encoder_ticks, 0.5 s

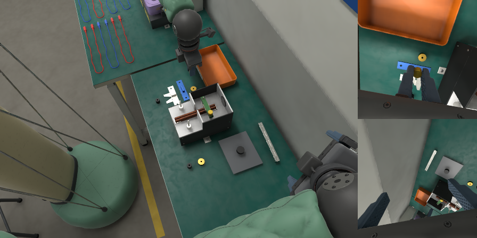R joints 38 29 -18 88 66 -91 66, 898 -267 330, 22 56 -80, -61 -56 -56, 110. L joints 70 43 -103 105 -113 69 -96, 675 168 108, 0 0 -100, 27 -96 0, 15. Torso joints 916. Base. Camera 666 -415 836, -6 47 -88, 99 -6 -10
2478,2373,1846,3051,2797,1008,2798,110,2846,2536,874,3248,761,2829,960,15,916,0,0,2048

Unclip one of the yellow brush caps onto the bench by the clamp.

2479,2373,1846,3050,2796,1008,2798,110,2788,2545,848,3187,718,2756,927,0,916,0,0,2048
